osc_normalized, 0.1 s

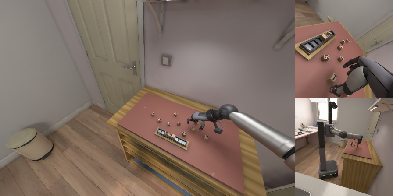R 499 -279 922, 0 0 -100, 63 78 0, 39, tips 13 4 104, 13 75 105, 6 37 62, -8 34 55. Base. Head 0 40. Camera 136 -3 1442, 76 0 -64, 0 -100 0

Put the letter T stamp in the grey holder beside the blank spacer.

[-0.003, 0.000, -0.036, 0.000, 0.000, 0.000, 0.21, 0.000, 0.046, 0.000, 0.000, -0.056, 0.000, 0.000, 0.000, 0.000, 0.000, 0.000, 0.000, 0.000, 0.000, 0.000, 0.000, 0.000]
